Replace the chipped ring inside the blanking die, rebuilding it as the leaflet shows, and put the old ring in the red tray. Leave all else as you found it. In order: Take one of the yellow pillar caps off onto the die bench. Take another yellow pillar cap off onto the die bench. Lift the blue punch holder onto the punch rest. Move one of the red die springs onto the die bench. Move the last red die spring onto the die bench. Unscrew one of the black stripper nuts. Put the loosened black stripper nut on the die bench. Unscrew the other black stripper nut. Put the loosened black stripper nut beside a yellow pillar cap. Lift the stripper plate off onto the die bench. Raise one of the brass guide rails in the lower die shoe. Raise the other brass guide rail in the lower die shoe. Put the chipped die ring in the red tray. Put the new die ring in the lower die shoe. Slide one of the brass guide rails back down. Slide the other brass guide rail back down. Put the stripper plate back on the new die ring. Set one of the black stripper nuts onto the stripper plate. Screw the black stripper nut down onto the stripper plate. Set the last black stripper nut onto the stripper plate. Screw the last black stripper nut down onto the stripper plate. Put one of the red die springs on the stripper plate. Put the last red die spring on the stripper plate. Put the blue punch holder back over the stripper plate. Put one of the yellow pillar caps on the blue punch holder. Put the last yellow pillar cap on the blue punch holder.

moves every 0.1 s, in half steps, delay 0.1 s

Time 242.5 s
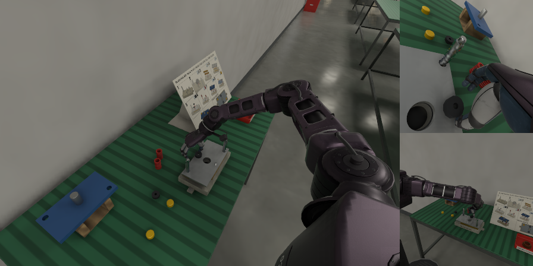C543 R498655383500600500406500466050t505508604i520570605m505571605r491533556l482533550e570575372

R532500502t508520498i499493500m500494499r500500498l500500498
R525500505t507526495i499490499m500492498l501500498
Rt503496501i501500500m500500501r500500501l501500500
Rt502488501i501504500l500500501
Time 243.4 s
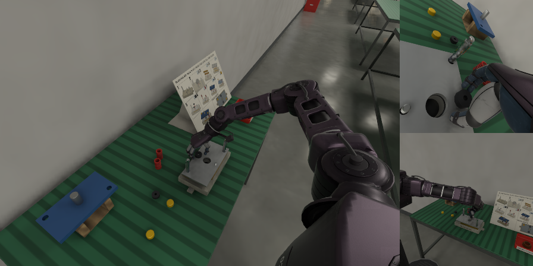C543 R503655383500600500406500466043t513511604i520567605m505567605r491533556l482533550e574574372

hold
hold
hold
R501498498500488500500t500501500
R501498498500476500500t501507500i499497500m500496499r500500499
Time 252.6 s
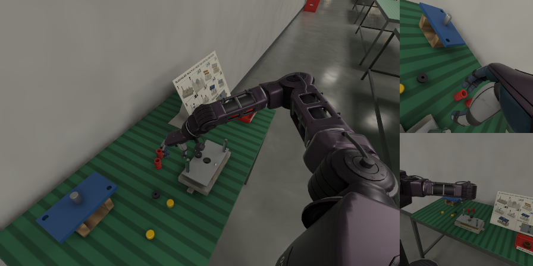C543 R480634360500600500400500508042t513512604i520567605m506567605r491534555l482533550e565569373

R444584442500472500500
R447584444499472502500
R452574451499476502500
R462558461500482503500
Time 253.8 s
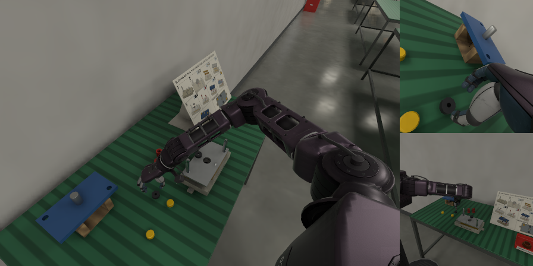C543 R463657344500600500402500480042t513512604i520567605m506567605r491534555l482533550e541581369

R508558494
R503550497
R500530497
R501512498
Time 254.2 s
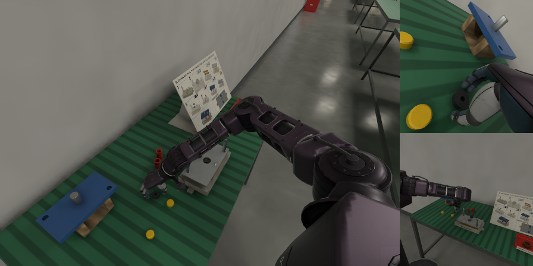C543 R464668343501600500402501480042t513512604i520567605m506567605r491534555l482533550e540587367

Re494494501
Rt500506500i500494500m500495500
Rt500512500i500488500m500489500
Rt500512500i500488500m500489500
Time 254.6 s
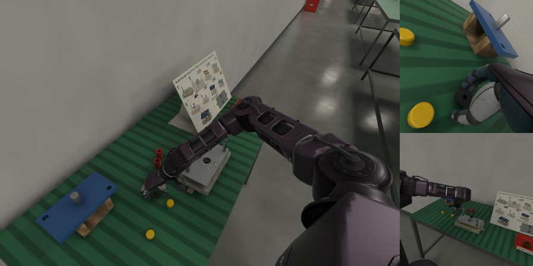C543 R464669344500600500402500480036t513515605i520563605m506564605r491534555l482533550e539587367

Rt500509500i500495500m500490500
Rt500499500i500500499m500495501
Rt501504499i499496499m500499500
Rt501511497i499493499m499498498r500500498l500500499
Rt501513497i499493499m499497498l501500498
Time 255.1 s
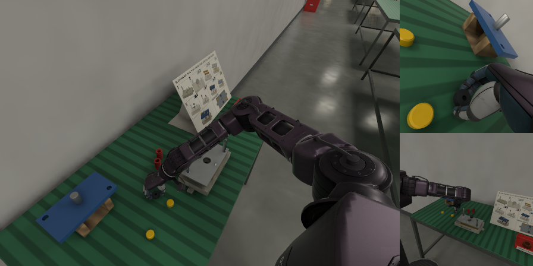C543 R464668344500600500402500480024t512520605i520557605m506556606r491534555l482533550e539587367

Rr500500498
Rt501512497i499492498m500495498r500500498l501500498
Rr500500498l501500498
Rt502513497r500500498l500500498
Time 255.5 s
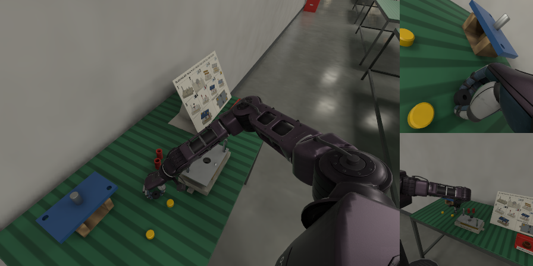C543 R464668344500600500402500480022t512522605i520557606m505556605r491534553l482533548e539587367

Rr500500498l500500498
Rr500500498l500500498
R504484498500498500500t502514496r500500498
R510460503500494500500i499491498r500501498l500501498
R524432512500486500500m500495498r500501498
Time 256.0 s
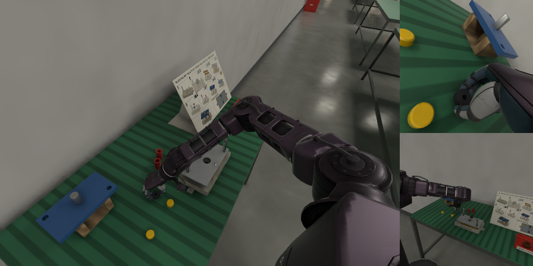C543 R465668344500600500402500479021t512522605i520556606m505555605r492534550l482533545e539586367

R542414521500478500500t501514496
R555406527500472500500t502516496i499490497m500494498r500501499l500501499
R560404528500470500500
R560404528500468500500i498490497r500501499
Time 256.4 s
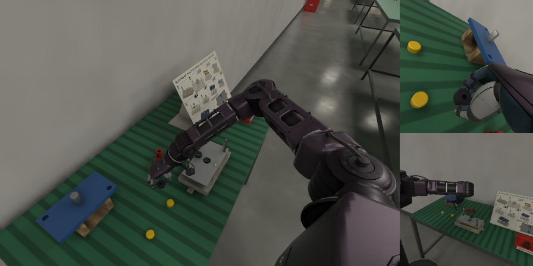C543 R471653348500600500406500467021t512522604i520556606m505555605r492535548l482534543e547573372

R559404525498466499500
R566414530498462499500
R578432537498456499500
R590460545501452498500
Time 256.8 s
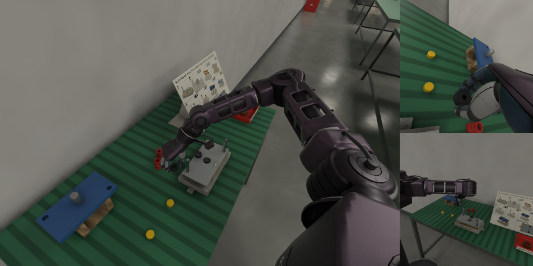C543 R483635354500600500415500447021t512522605i520556606m505555605r492536547l482535543e563567373

R597484548501448498500
R596512550498448499500
R593538547498450499500
R587558545500452497500
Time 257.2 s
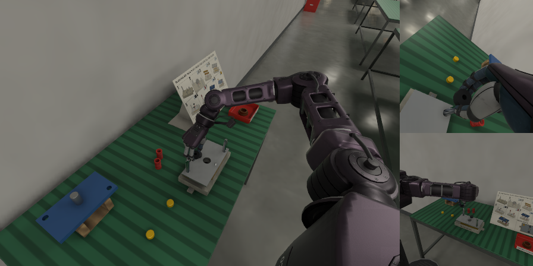C543 R501631363500600501437500422021t512522605i520556606m505555605r492536547l482535543e576567372

R586566544501454498500
R569566536501462498500
R546564522501474498500
R524550512501486498500
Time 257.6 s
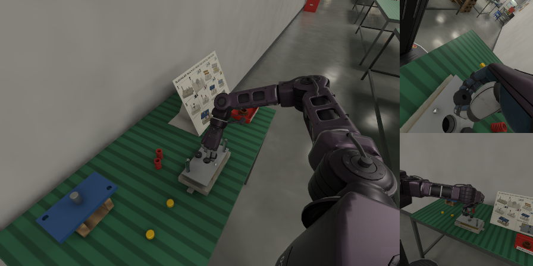C543 R517643372499600500463500407021t512522605i520556606m505555605r492536547l482535543e578570371

R510528503
hold
hold
hold
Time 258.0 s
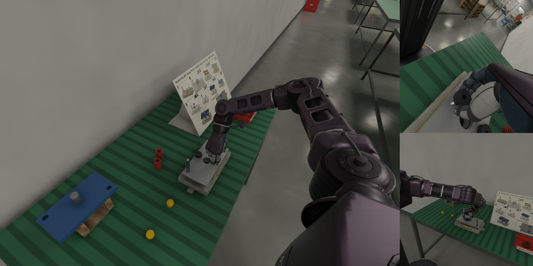C543 R521650374500600500469500405021t512522605i520556606m505555605r492536547l482535543e576572372

R497504497t503519494i499489497m500493497
R496510499t503524492i498486496m500491497
R497514497t503524491m499490496
R498512499t503525491i498485495
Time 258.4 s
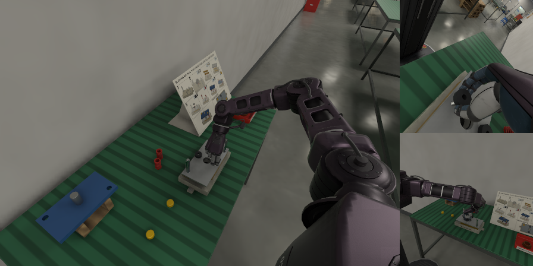C543 R520651374500600501469501405020t512522605i520556606m506555605r492536547l482535543e575572372

R500508497
Rm500490496
R500500497
hold
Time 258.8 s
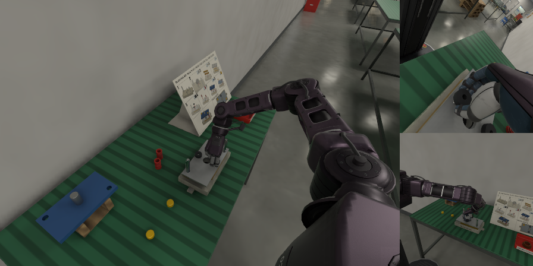C543 R520653374500600501468501405020t511523604i521556606m505555605r492536547l482535543e574573372

hold
R500506497e490496502
R500512497
R498510499
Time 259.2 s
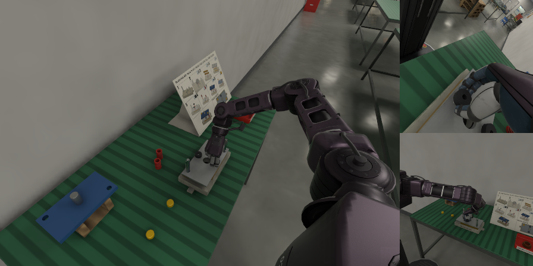C543 R520653374500600501469501405020t511522604i521556606m505555605r492536547l482535543e574573372

Rt505525491i497485495
hold
hold
R500500497500516500500
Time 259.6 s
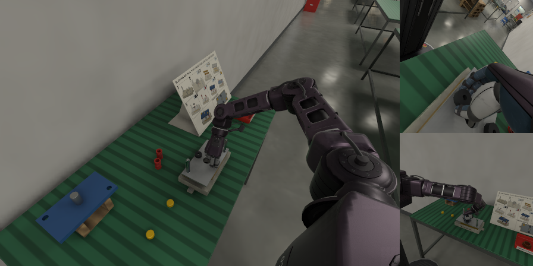C543 R520654374500600501469501405020t511522605i520555606m505555605r492536547l482535543e572572372

R500500497500534500500
R501500496500550500500
R501500496500556500500
R500500497500560500500
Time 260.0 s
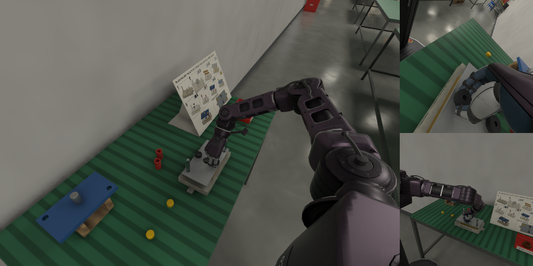C543 R520654374500600500447501415020t511522605i520555605m505554605r492536547l482535543e576572371

R500500497500560500500t507525491
R500500497500560500500
R500500497500560500500
R501500496500554500500
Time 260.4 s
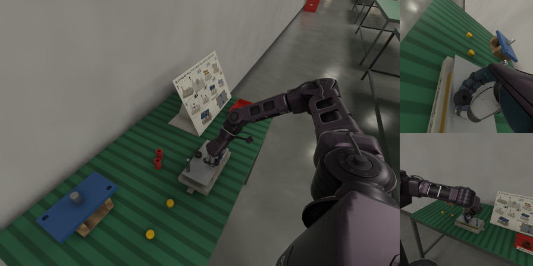C543 R520654374501600500418501443020t512522605i520555605m505554605r492536547l482535543e585571369

R501498496500546500500
R499498494500528500500
hold
hold
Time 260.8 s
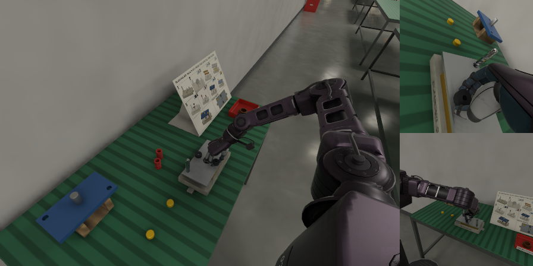C543 R520654374501600500406500466020t512522605i520555605m505554605r492536547l482535543e590569368

hold
R499500494t503513496i499493498m500495498
Rt500501500i500499500m500499500
Rt500498500i500502500m500502500
Rt500497500i500505500m500504500
Rt501493500i500509500m500509500r500500501l500500501
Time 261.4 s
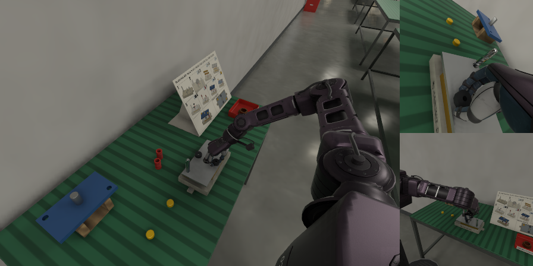C543 R520654374500600500406500466024t511519605i520556606m505556605r492536547l482535543e590569367

Rt502494500i500507500m500510500r500497503l501498502
Rt501497500m500505501r500498505l500498504
Rt501500500r500499503l500499503
R493498497t500494500i500507500m500506500r500500502l500500502
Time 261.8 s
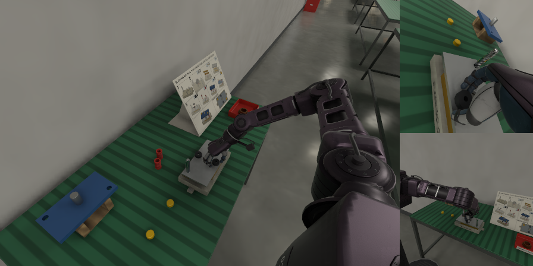C543 R520655374501600500406501466038t512513605i520564606m505565605r492534551l482533546e590569367

R478494492r500500502l500501503
R474494484t500495500
R483496476r500500502l500500501
R489498473r500500502l500500501
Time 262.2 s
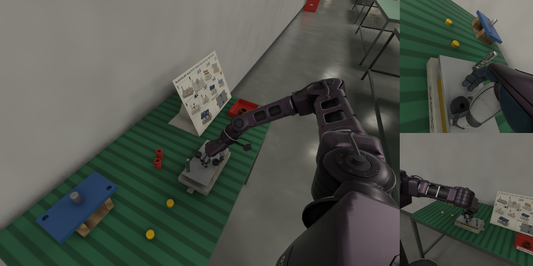C543 R517654372501600500406501466052t511505605i520571606m505570605r492534553l481534549e589570368

R484498472t502504500r500500502l501499501
R476498478t503506500
R469498488t503509500
R467498499t501510500
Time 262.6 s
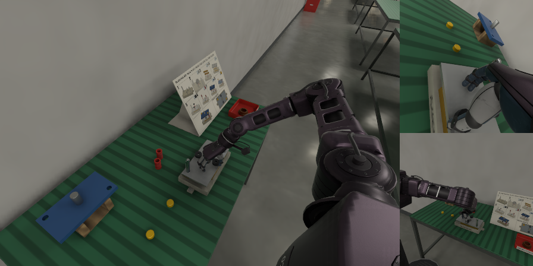C543 R515654368501600500406501466056t514502604i520571606m505571605r492534555l482533550e587570368

R470498512t498511500
R477498522t494510500
R488500531
R500502531t489501499
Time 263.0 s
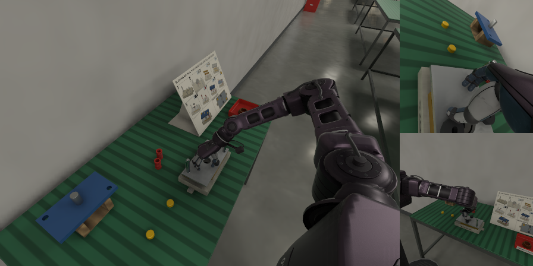C543 R510654370501600500406501467042t520515604i520571606m505571605r492534555l482533550e583571370

R514502527t490495500
R525500517t492491500
R531500507t495488500
R529500496t499488500
